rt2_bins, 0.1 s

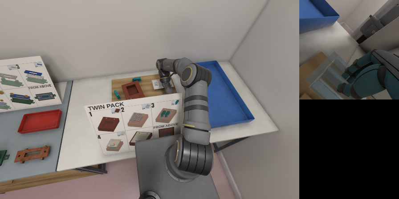R 429 -53 42, -15 -6 -99, -99 -3 16, 8, tips 13 29 105, 18 49 105, 3 49 106. Base. Head -10 57. Camera 9 147 732, 53 -9 -84, -17 -99 0

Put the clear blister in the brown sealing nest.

0 129 130 139 128 128 133 255 128 128 128 128 127 128 128 127 128 128 128 128 128 128
